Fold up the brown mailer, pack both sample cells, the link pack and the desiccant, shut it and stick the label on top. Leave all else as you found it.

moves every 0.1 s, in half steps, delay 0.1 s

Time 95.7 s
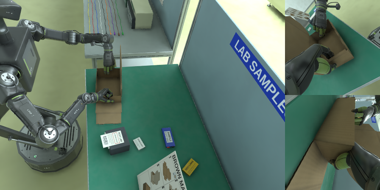C550 R477775461577564500504495600000t509540623i524549625m507551624r490543556l478542551e411732369 L463768520500600500489500599007t515458623i523436623m506436624r490460564l479461558e396739569

L499498498486500498500t506463476i499512496m499515493r500500497
L498500501472500497500i499512496m499514494l501499498
L498500501463500496500r500500497l500500498
L498500501463500496500t506464477m500515493l500500498
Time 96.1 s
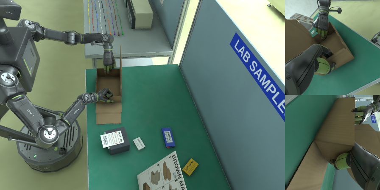C550 R477775461577564500504495600000t509540623i524549625m507551624r490543556l478542551e411732369 L462768521502599487490513599003t515456622i523438623m505438624r490459561l479460556e394740570

L500502500463500496500i498514495r500500497l500500498
L500502500462500497500
L500502500462500497500t505466478m499517491r500499497l500499498
L500502500466500496500t505468479i499516493l500499498
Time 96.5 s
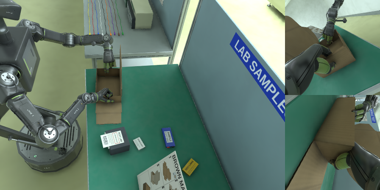C550 R477775461577564500504495600000t509540623i524549625m507551624r490543556l478542551e411732369 L462769521504592462491538592003t515454621i522436624m507436625r491459559l479460553e390745569

L500500497478500497500
Lt505469481i498518493m499519490r499499498l500499499
hold
hold
R503514495499496506500t506523490i497489495m499491495 Lt504470481r500499499
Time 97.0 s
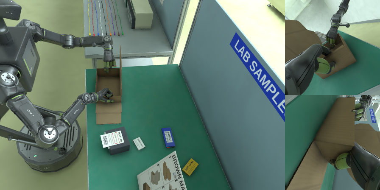C550 R477775461577564500504495600000t509540623i524549625m507551624r490543556l478542551e411732369 L462769522505587452491549587003t516453621i523434624m508435625r490458556l478459551e388748568

R506502498504492515500t499500500i500499500m500499500
R508492501507490518500t500498500i500502500m500502500
R510486503508490517500t500497500i499505500m500505500 Lt504471482i498519493m497520489
R506486501506494511500t502492500i500513500m500512501r500499502l500499501
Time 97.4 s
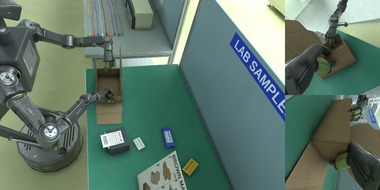C550 R477775462570571506500492600000t508536624i524550626m507552624r490543556l478542551e414726368 L463769521505587452491549587003t516453621i523434624m508435625r490457556l478459551e388748568

Rt506481500i500524498m500519501r500500504l500498505
Rt506483500i500522499r500499505l500499504
Rt504492500i500513499l501498504
Rt502500500i500504501r500497506l501499504
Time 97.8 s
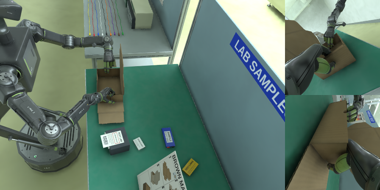C550 R478774462567574510497489599034t513521624i524569625m507569625r490543560l478540554e415722368 L463769521505587451491549587003t516453621i523434624m506435625r490457556l478459551e388748568

Rr500497506l501499504 Lt503472483
Rr500498506
Ri500499500r499500505
R497498500l500500501
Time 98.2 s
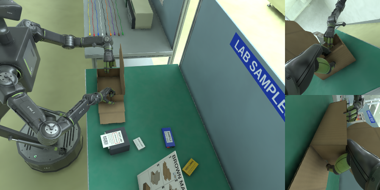C550 R478774462567574510497489599037t515521624i524573625m507572625r490539566l479539559e415722368 L463769521505587451491549587003t516453621i523434624m506436625r490457556l478459551e388748568

R496498501
hold
R497498500r500500501
Rr501500500
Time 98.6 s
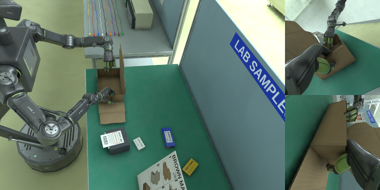C550 R478773462567574510497490599037t515521624i524572625m507572625r489539569l479539560e415722368 L463769521505587451491549587003t516453621i523434624m506436625r490457556l478459551e388748568

Lt502473484
R500484500501498507500i500501500m499501501
R502458499499498521500r500500499
R506438498499498531500t500499500i500502500m500502500r500500498
R506432498499498537500
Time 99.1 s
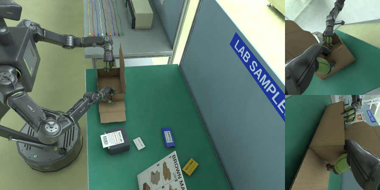C550 R478770462561578510497490599038t515521624i524573625m506573625r490540569l479539560e417716368 L463769521505587451491549587003t515453621i523434624m506436625r490457556l478459551e388748568

R502436503499498537500t500498500
R497442510500500536500m500501500r500501499
R492454519505512535500t501503500i500498500m500499500r500501499
R487472531511532532500t501512498i499494499m500495499r500500497l500501498 Lt502473485i499520492m499520489
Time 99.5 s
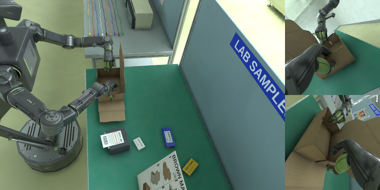C550 R478758463539592510498490599040t515519624i524574625m507574625r490540567l479539560e422703371 L463769521505587451491550586003t515453621i523435624m506436625r490457556l478459551e388748568

R483484539512546531500t500505500i500495500m500496500r500500499l500501500e516472523
R481490543512550531500t500504500i500497500l501500500e519476531
R482490545511552530500t501513497i500493498m499493498r500501498l500500499 Li497518493e502496503
R481494546511552530500t500502500i500498500m500499500r500500501l500499500
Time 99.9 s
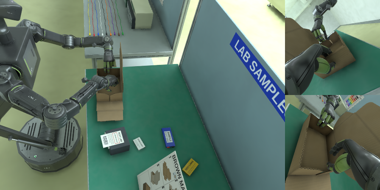C550 R474754470519598509530486594029t515526624i523569625m507570625r490540565l479540559e426698376 L463769521505587451491550586003t515454622i525436624m504436625r490457556l478459551e388748568

R481492546512550531500t501511497i499493499m500494498r500500499l500500499
R480496542512550531500t499496502i500500501m500499501r500500502l500500501
R480494542511552530500t499498502i500498501m500498502
R481494543511552530500t499497502i501498501m500498502
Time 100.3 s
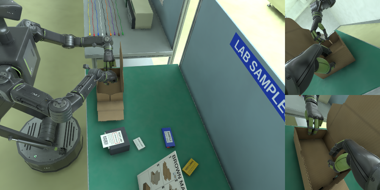C550 R470753480500599513565490575014t516535622i523563624m506565623r491540565l479539559e430697384 L463769521505587451491550586003t514454621i524435624m504436625r490457556l478459551e388747568

R479496545512552531500t500502501m500496501
R480498542514552530500t500504500i500495500m500494500
R477506539514544527500t500504500i500495500m500494500
R472522535519532523500t501510497i499495499m500495498r500500499l500500499
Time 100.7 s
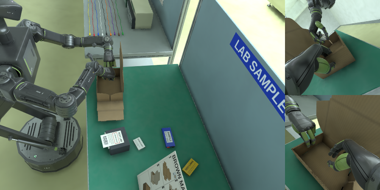C550 R465752490485596524589503545013t515533624i524561625m506562626r491540566l479539559e433699392 L463769521505587451491550586003t514454621i524435624m504436625r490457556l478459551e388747568

R467542532524520517500t502520493i498490497m499491496r500500497l500500497 Lt503473485i497519492
R463558527528510513500t500503499i500498499m500497499r499500500l501500500e492558496
R467564526525504508500t500505499i500496499m500496499r499500498l501500499
R477562526517502505500t499491503i501503501m501504502r500500502l500500502
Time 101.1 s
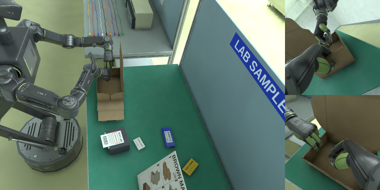C550 R459760498477588542595510530000t516545621i523555624m506554623r490540564l479539558e433709395 L463769521505587451491550586003t514454621i522435624m504436625r490457556l478459551e388747568

R486558527510500503500
R491554527
R495540522
hold
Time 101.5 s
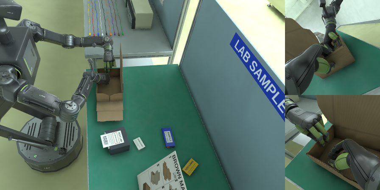C550 R455773504475583549595511530005t515537624i524557625m507557625r490540566l478539559e431720398 L463769521505587451491550586003t513454622i522435624m504436625r490457556l478459551e388747568

R497502500
hold
hold
R499504498 Lt502480490i499516494m502517491
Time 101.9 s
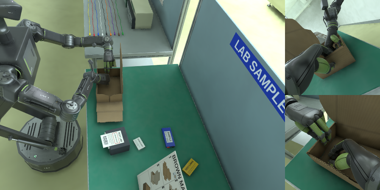C550 R455775506475583549595510530006t515536624i524558625m507557625r490540566l478539559e431722400 L463769521505587451491550586003t513454621i522435624m504436625r490457556l478459551e388747568

R499508498m499501501 Lt501485493i500513495m502515492
R498512497 Lt501488495i500512496m501513493
R499512496 Lt500490496i499510496m500511494
R499512496 Lt500491497i499510497
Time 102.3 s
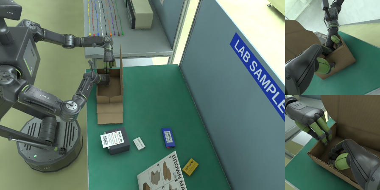C550 R455776506475583550595510530006t515536624i524558625m506556624r490540566l478539559e431722400 L463769521505587451491549587004t514454622i523435624m506435625r490457556l478459551e388747568

Lt500492497i499510497
Rm500503502 Lt500493497i499510497m500511494
Li499509497m500510495
Rm500504503 Lt500494498
